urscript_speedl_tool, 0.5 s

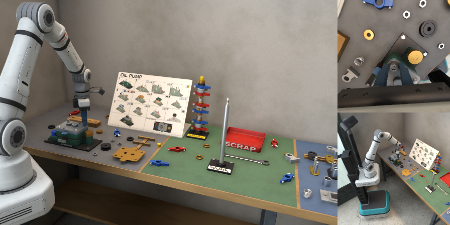R -380 559 1333, 0 100 0, 36 1 -93, 26. Base. Camera 1459, 1 35 94, 100 -3 0

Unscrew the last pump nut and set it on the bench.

speedl(in_tool([0.001, 0.001, 0.001, 0.00, -0.01, 2.19]), a=5)
rq_move(195)
set_base([0.000, 0.000, 0.000])
